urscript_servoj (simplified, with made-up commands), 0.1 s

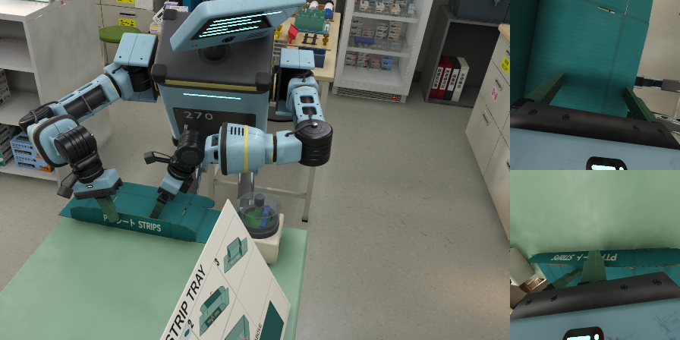R joints 99 43 -56 98 -94 92 57, 556 -198 48, 6 34 -94, -12 -93 -34, 0. L joints 121 12 -93 98 -85 63 -13, 443 -99 18, -8 -41 -91, -99 13 2, 109. Torso joints 323. Base. Camera 1446 173 824, -83 -2 -56, -6 100 6
right: servoj([1.7352, 0.7544, -0.9718, 1.7066, -1.6475, 1.6083, 0.9897])
right: rq_move(255)
left: servoj([2.1087, 0.2080, -1.6204, 1.7105, -1.4920, 1.0996, -0.2269])
left: rq_move(1)
set_torso([0.323])
set_base([0.000, 0.000, 0.0000])

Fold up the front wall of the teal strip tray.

right: servoj([1.6858, 0.8319, -0.9675, 1.9002, -1.7723, 1.5084, 1.0489])
left: servoj([2.0984, 0.2033, -1.6228, 1.6916, -1.4775, 1.1061, -0.2396])
left: rq_move(0)
